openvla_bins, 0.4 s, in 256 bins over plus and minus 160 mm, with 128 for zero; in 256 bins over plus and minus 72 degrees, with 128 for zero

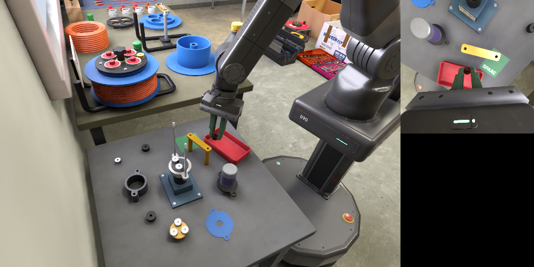R 47 1 726, -12 82 56, -89 -33 30, 16. Base. Camera 1265, 4 -73 -69

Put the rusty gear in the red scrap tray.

143 127 160 129 116 117 0 128 128 128
